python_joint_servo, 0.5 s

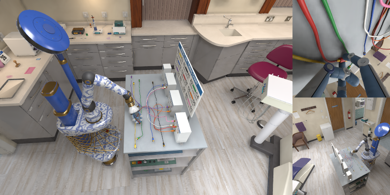R joints 7 10 9 126 -69 44 115, 489 -149 911, 34 -62 -71, 35 -61 71, 20, tips 0 28 101, 12 5 148, -9 8 148. Torso joints 411. Base. Camera 496 -793 1968, 6 65 -75, 100 -7 2
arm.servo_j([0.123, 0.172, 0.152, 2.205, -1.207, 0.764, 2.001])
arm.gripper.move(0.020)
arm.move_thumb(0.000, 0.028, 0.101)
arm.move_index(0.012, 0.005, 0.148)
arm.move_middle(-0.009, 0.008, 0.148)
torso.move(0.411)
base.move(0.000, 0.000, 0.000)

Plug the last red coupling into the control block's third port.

arm.servo_j([0.132, 0.132, 0.155, 2.193, -1.165, 0.760, 1.922])
arm.gripper.move(0.003)
arm.move_index(-0.006, -0.001, 0.139)
arm.move_middle(0.010, 0.006, 0.139)
